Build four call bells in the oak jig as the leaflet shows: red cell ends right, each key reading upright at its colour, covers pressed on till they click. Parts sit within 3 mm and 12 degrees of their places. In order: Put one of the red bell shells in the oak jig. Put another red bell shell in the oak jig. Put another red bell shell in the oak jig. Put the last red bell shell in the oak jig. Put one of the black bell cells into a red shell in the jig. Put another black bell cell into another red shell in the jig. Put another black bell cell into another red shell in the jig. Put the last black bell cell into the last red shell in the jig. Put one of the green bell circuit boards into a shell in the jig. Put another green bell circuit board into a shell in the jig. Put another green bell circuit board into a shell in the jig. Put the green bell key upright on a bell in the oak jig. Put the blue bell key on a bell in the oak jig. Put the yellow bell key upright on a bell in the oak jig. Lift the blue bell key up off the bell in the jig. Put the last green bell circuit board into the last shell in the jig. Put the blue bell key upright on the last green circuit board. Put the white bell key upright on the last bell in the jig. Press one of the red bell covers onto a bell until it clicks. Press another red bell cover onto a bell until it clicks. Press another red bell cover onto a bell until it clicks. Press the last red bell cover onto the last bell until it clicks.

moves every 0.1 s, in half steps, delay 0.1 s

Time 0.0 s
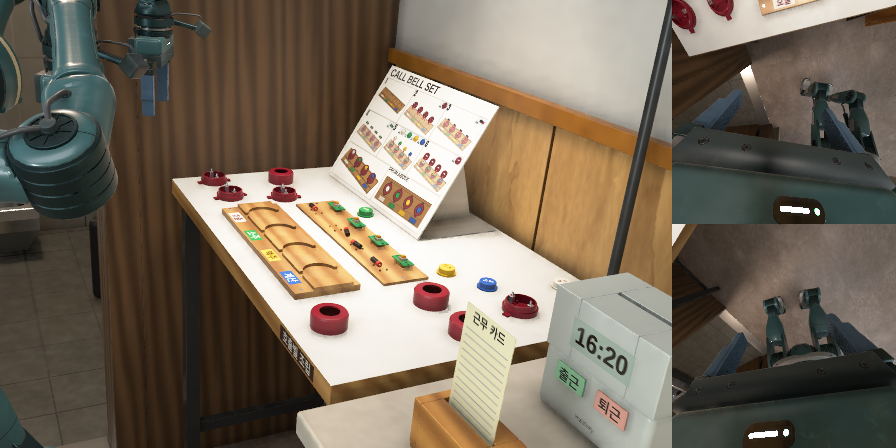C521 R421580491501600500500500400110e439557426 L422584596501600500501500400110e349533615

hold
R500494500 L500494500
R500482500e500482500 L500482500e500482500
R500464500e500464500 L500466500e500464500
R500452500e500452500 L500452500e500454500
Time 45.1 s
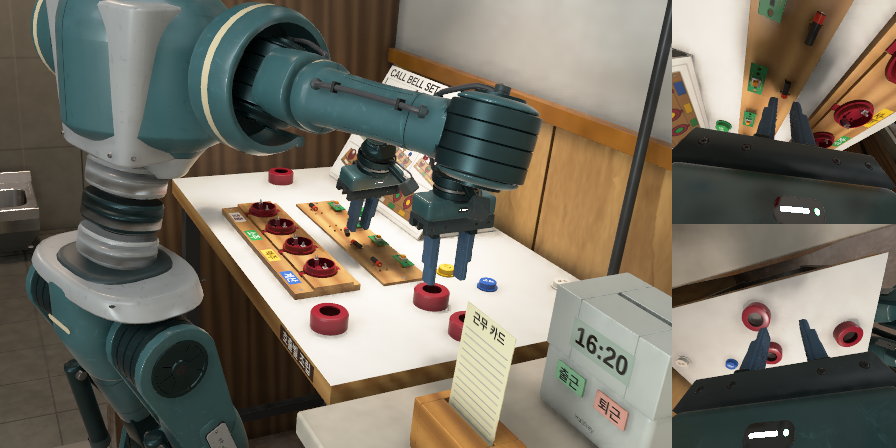C521 R548616499501600500409501458042e539544426 L519631582487597522415500447019e464558608

hold
L500516500500502500500
L500530500500504500500
L500532500
L502526500
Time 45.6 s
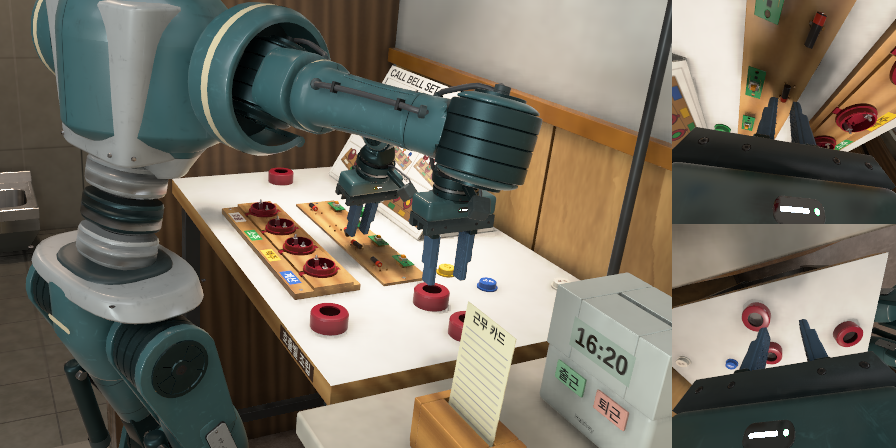C521 R548616499501600500409501458042e539544426 L518634582487597523415501448019e464560607

L500522500
L500514500500500500481
L500508500
hold
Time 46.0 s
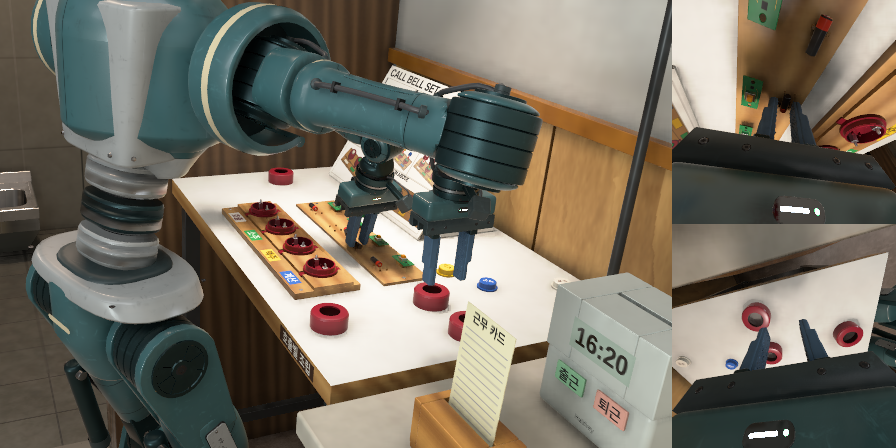C521 R548616499501600500409501458042e539544426 L519639583487597523414501448019e464563606

L500502500
hold
hold
hold
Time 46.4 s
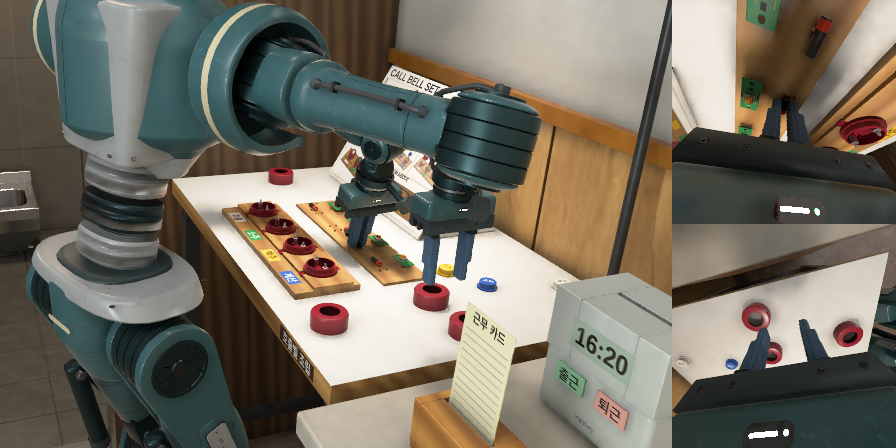C521 R548616499501600500409501458042e539544426 L519639582487597523414500448009e464563606

hold
hold
L500474500
L498450502500496498500
L487446509499474492500
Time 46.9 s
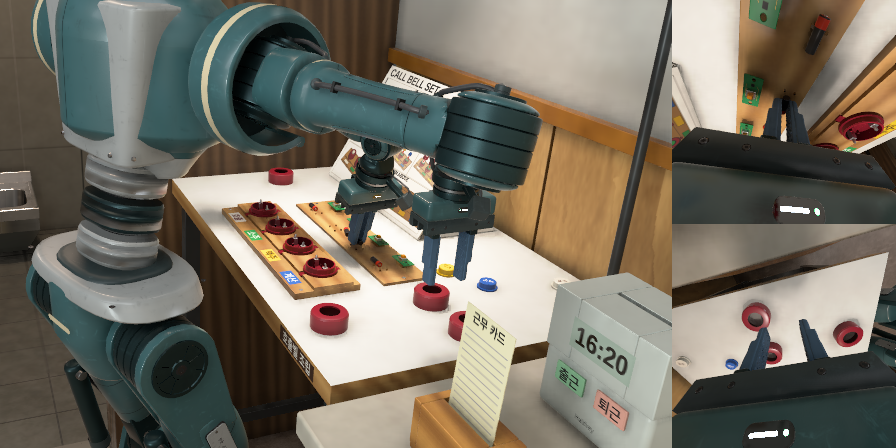C521 R548616499501600500409501458042e539544426 L519636582487597523415501448008e464562606

L477458514497450486500e468478543
L470474519497436484500e460488547
R500500500 L468490519497430484500e456500544
L466500519495426484500e454508542
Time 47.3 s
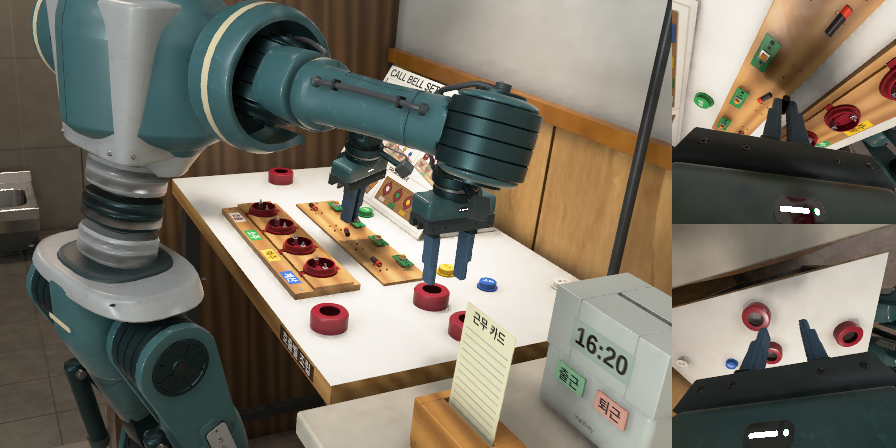C521 R548616499501600500409501458042e539544426 L513628586490598517441508420008e458557615

L466500519495426486500e452508540
L466498521493428487500e451508538
L466496521493428487500
L466498521493426489500
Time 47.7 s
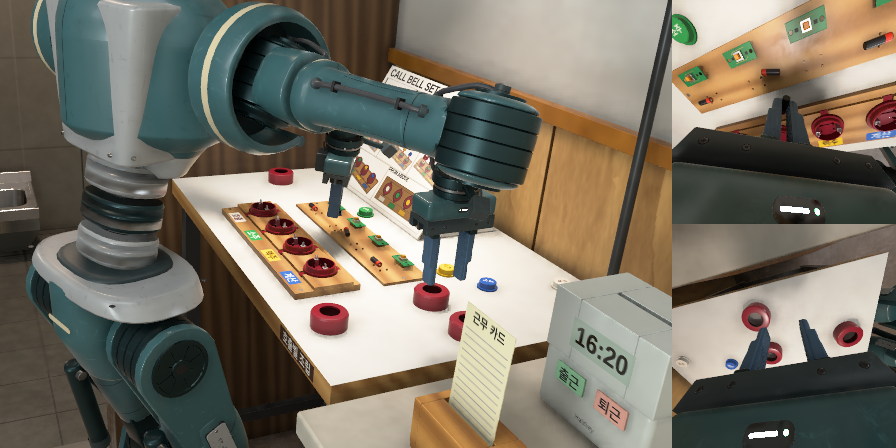C521 R548616499501600500409501458042e539544426 L506627590495600508492508401008e448559624

L466498519491426491500
L466498519491426493500
L466498521490426495500e448506524
L468498519488426497500
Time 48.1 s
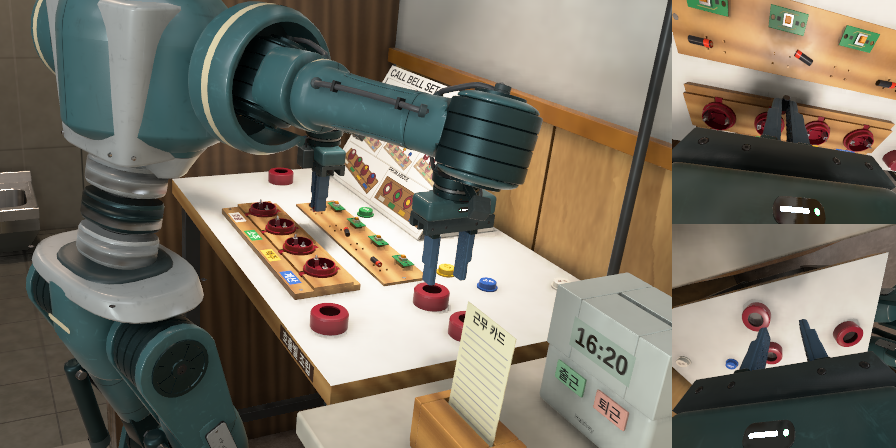C521 R548616499501600500409501458042e539544426 L499627594499600500546500411008e436562630

L468496519488426497500
L466498521488426499500
L466498521486426501500
L466498519486428503500
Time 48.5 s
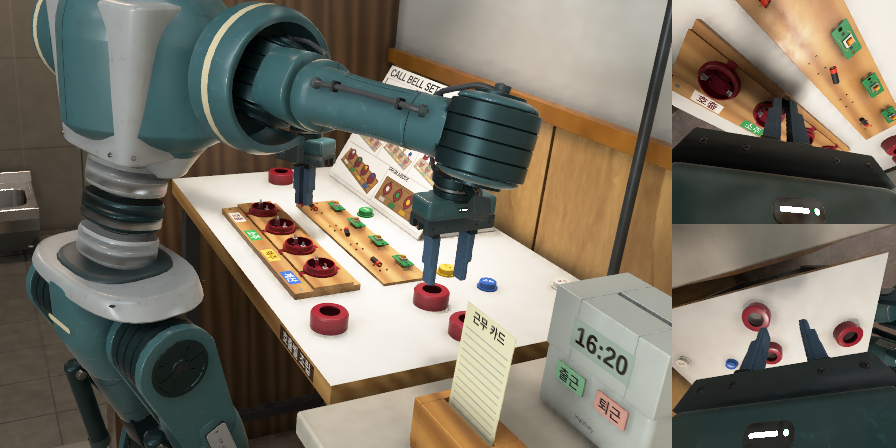C521 R548616499501600500409501458042e539544426 L491626599504600491586493450008e423564635

L466498519486428503500e443498511
L466496519486426505500
L466498521483428507500
L462502525483432509500
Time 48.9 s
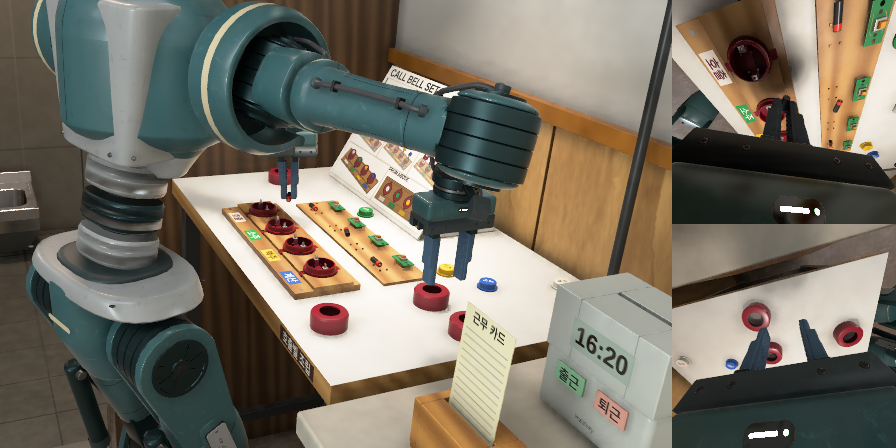C521 R548616499501600500409501458042e539544426 L484626603508598483600492503008e411564637

L455508528483438509500
L455516528490458505500
L462520525496480504500
L477514516
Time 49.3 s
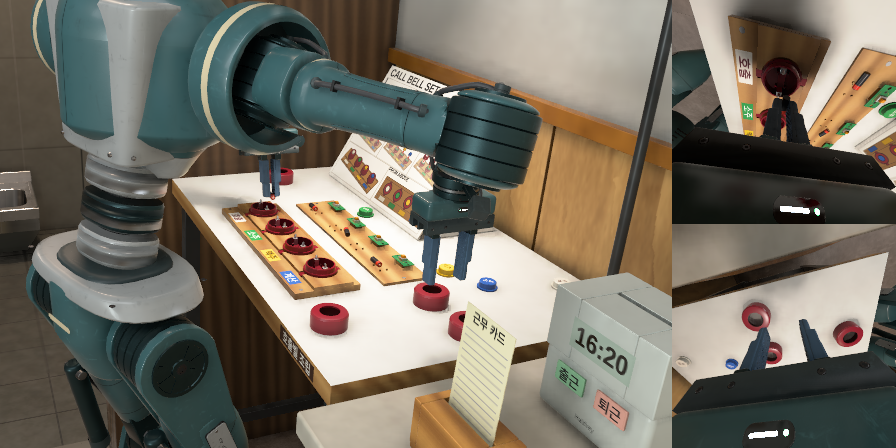C521 R548616499501600500409501458042e539544426 L475628609511597477591499541008e397565637

L489508507
L496502504500500500500
L498500502
hold
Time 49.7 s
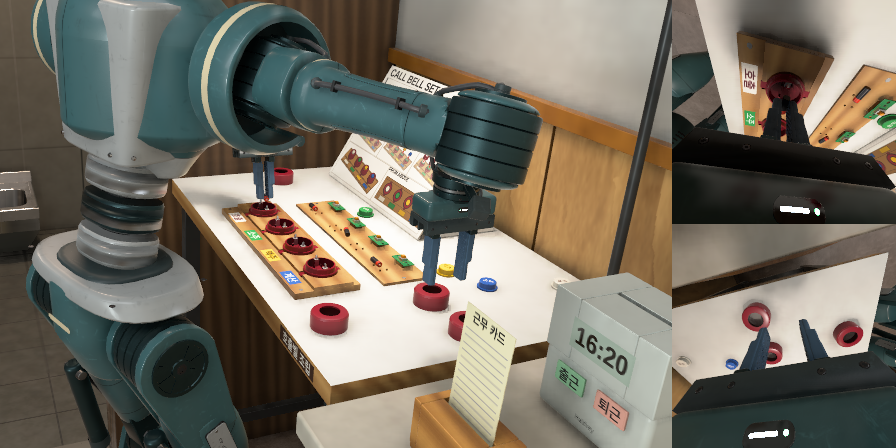C521 R548616499501600500409501458042e539544426 L473629611511597477591500542008e394565637

hold
hold
L500516500
L498530500
L498532500
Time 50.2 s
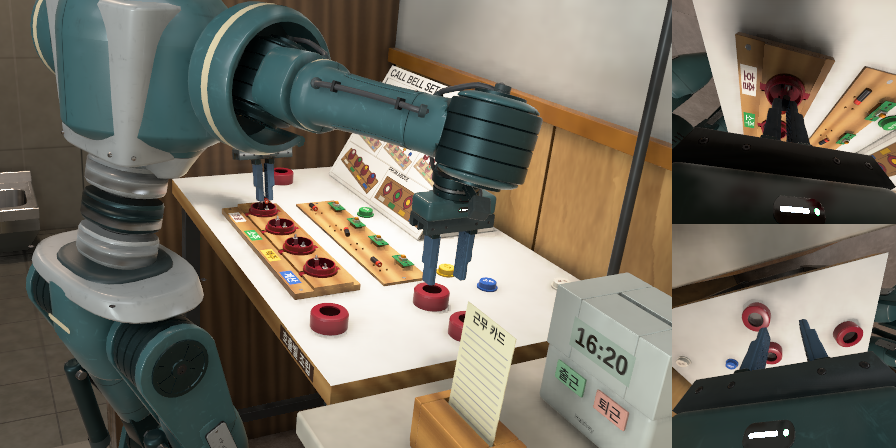C521 R548616499501600500409501458042e539544426 L473632611511597477591500542008e394566636

L500524500
L500514500
L500506500
L500502500
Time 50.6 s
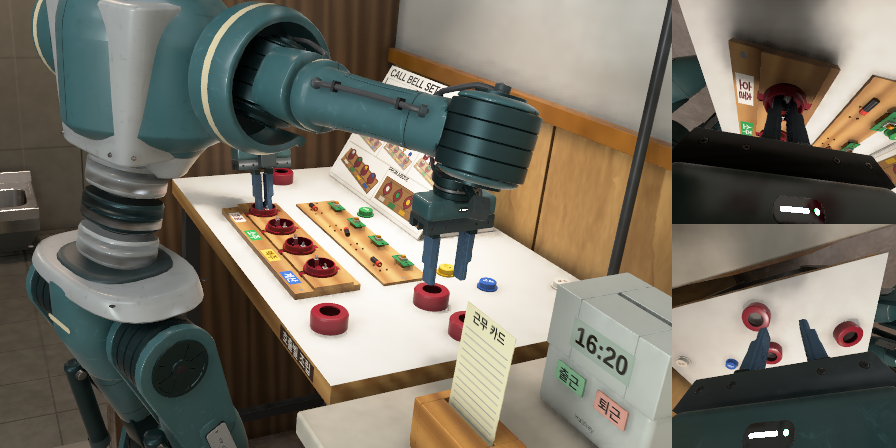C521 R548616499501600500409501458042e539544426 L472636611511597477591500542008e394568636

hold
hold
L500502500500500500514
L500502500500500500506
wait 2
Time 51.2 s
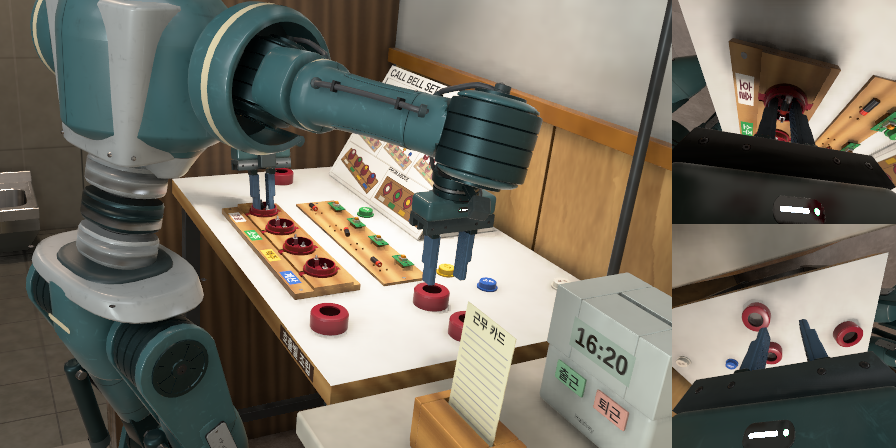C521 R548616498501600500409501458042e539544426 L472636611511597477591500542022e394568636

hold
hold
L500488500
L500466500
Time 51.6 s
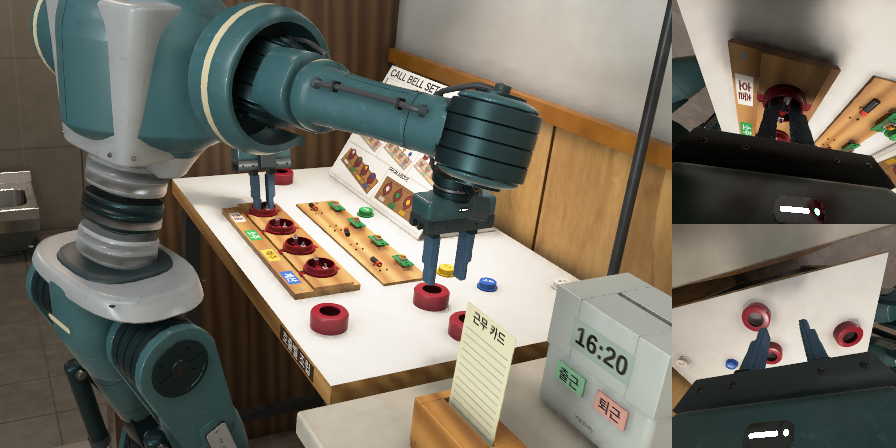C521 R548616499501600500409501458042e539544426 L472636611511597477591500542016e394568636

L511448507e505474508
L530440521
L551454535500498500504
L568482546
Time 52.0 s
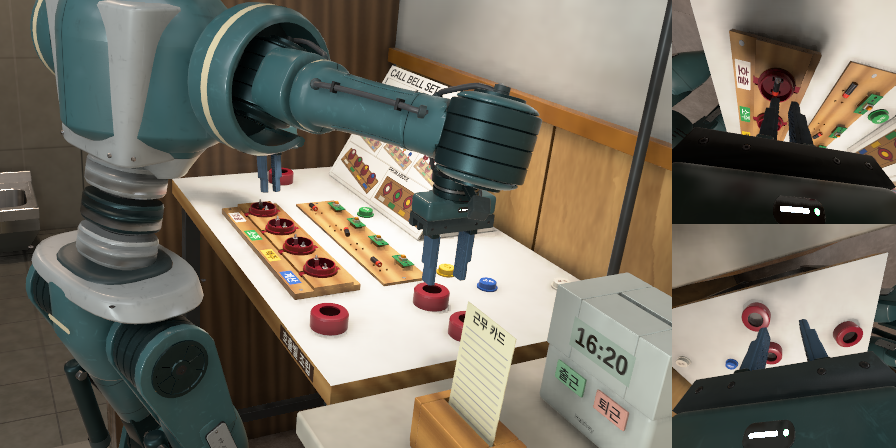C521 R548616498501600500409501458042e539544426 L477625614511597477591499542015e396564637

L574506551
L574522551
L561528541
L544530530
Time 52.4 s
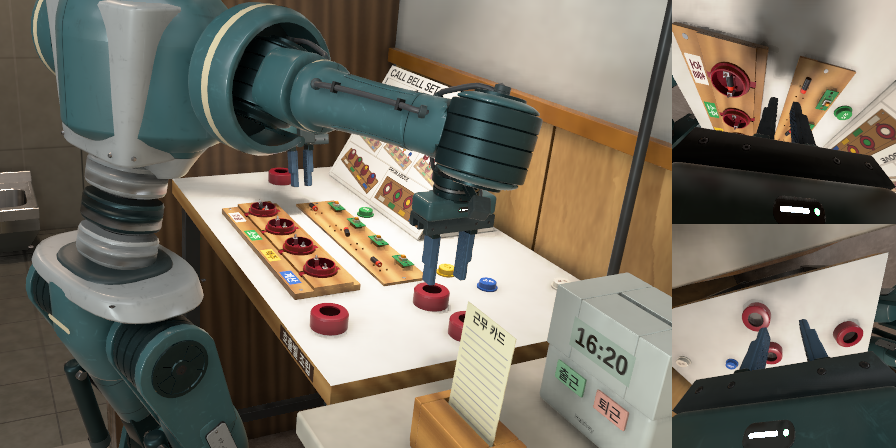C521 R548616499501600500409501458042e539544426 L492627624511597476590500543018e410565637

L527524518
L513514509
L504506504
hold
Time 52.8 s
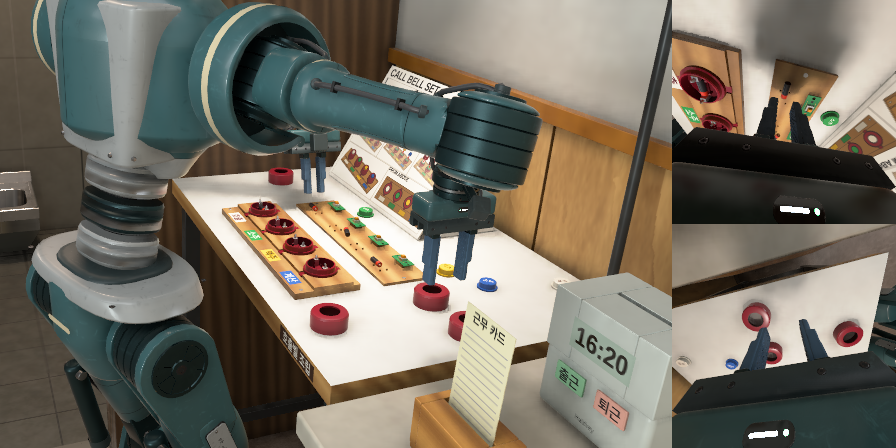C521 R548616499501600500409501458042e539544426 L497631627511597477590500543018e417567635

hold
hold
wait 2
L500514500
L500528500500502500500
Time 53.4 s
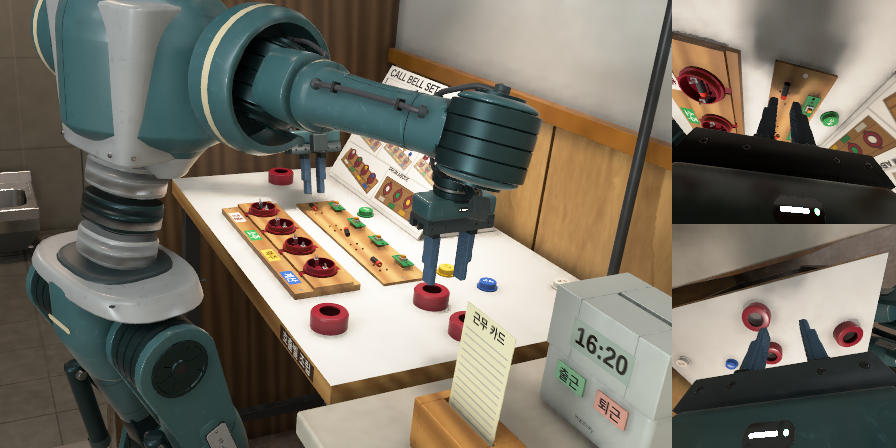C521 R548616499501600500409501458042e539544426 L497631628512597477590499543018e417568635

L500534500
L500528500e504506496
L500520500
L502512500500500498482
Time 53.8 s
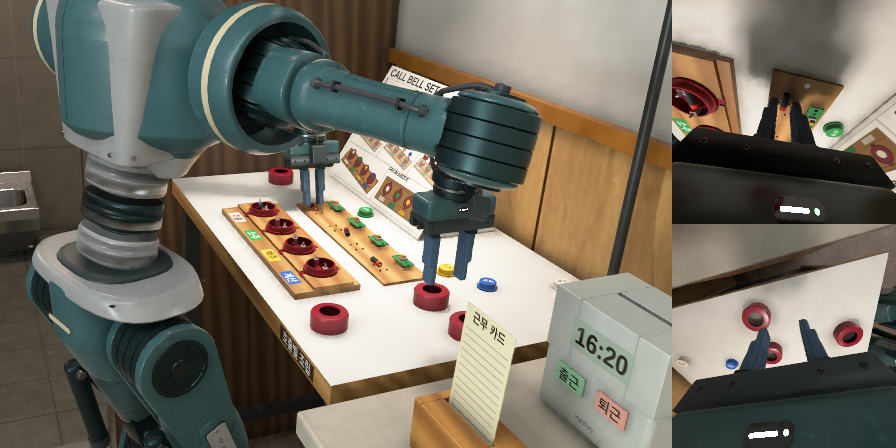C521 R548616499501600500409501458042e539544426 L497638628511597477591500542018e418570634

L500508500
hold
L500502502
hold
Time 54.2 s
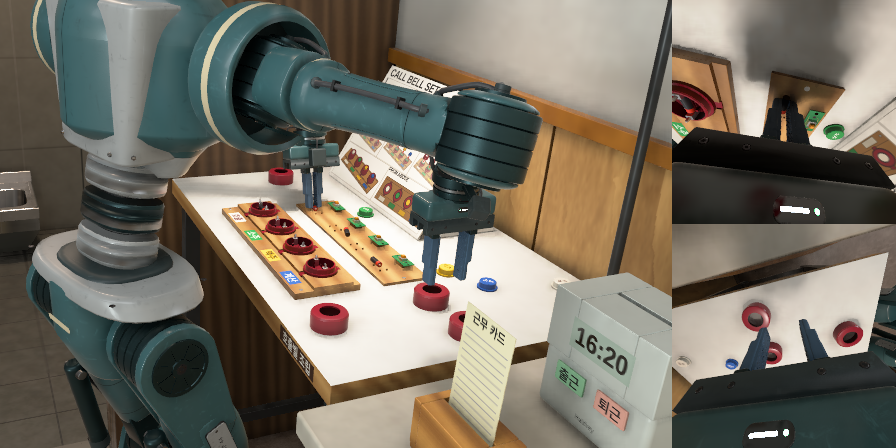C521 R548616498501600500409501458042e539544426 L497639628512596476591499542008e418570634

hold
L500480500
L498458496
L492444477
L482446452
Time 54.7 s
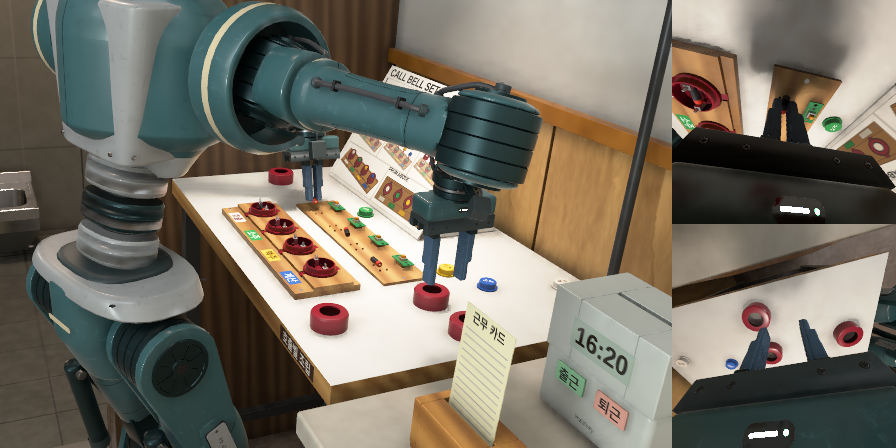C521 R548616499501600500409501458042e539544426 L497633627512597477591499542008e417569635

L474462431500500502500
L469480419e477490506
L465492413
L465494413
